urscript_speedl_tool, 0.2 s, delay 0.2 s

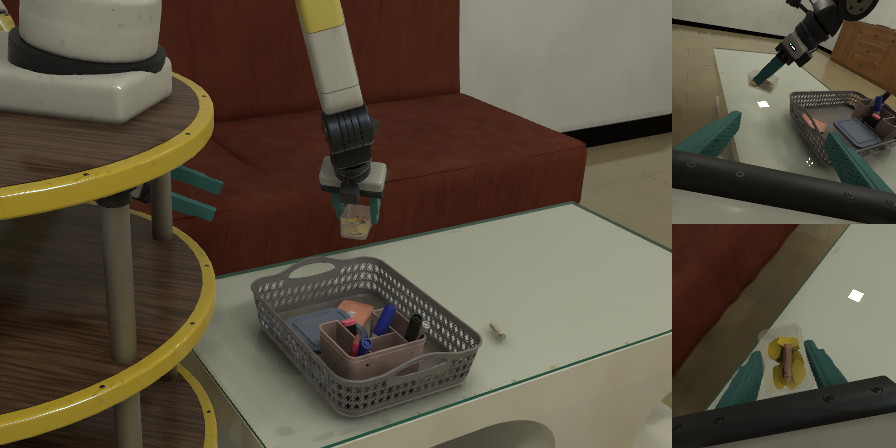R 70 618 1441, 13 82 56, 97 0 -22, 54. L -193 571 1368, 94 34 2, 2 0 -100, 110. Camera 741, 2 41 91, 100 -5 0

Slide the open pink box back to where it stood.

speedl(in_tool([0.007, 0.228, 0.035, -0.35, 0.00, 0.45]), a=5) # right
rq_move(167) # right
speedl(in_tool([-0.001, 0.002, -0.001, 0.02, -0.02, -0.01]), a=5) # left
rq_move(1) # left
